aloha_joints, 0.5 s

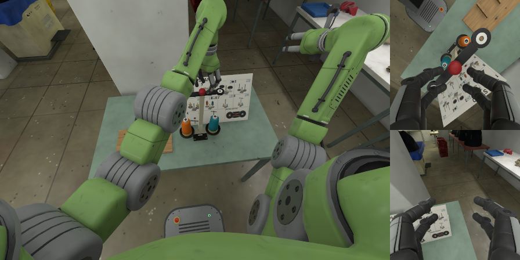R joints 34 -1 94 43 48 -97 104, 622 -470 530, 83 -18 -53, -21 -98 0, 71, tips 19 -43 146, 18 44 146, -18 44 147, -18 -44 147. L joints -31 58 42 13 60 -148 -47, 594 -114 398, 0 1 -100, 75 66 1, 43, tips 18 30 147, 18 -30 147, -18 -24 145, -18 23 145. Torso joints 764. Base. Camera 103 -11 837, 53 -6 -85, -12 -99 0
[-0.548, 1.011, 0.737, 0.222, 1.044, -2.584, -0.826, 0.34, 0.018, 0.030, 0.147, 0.018, -0.030, 0.147, -0.018, -0.024, 0.145, -0.018, 0.023, 0.145, 0.598, -0.017, 1.643, 0.756, 0.838, -1.684, 1.812, 0.56, 0.019, -0.043, 0.146, 0.018, 0.044, 0.146, -0.018, 0.044, 0.147, -0.018, -0.044, 0.147, 0.764, 0.000, 0.000, 0.000]

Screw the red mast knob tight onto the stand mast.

[-0.546, 1.035, 0.754, 0.191, 1.057, -2.596, -0.812, 0.35, 0.018, 0.030, 0.146, 0.018, -0.031, 0.147, -0.018, -0.029, 0.147, -0.018, 0.030, 0.146, 0.598, -0.017, 1.644, 0.756, 0.838, -1.685, 1.812, 0.56, 0.019, -0.043, 0.146, 0.018, 0.044, 0.146, -0.018, 0.044, 0.147, -0.018, -0.044, 0.147, 0.764, 0.000, 0.000, 0.000]
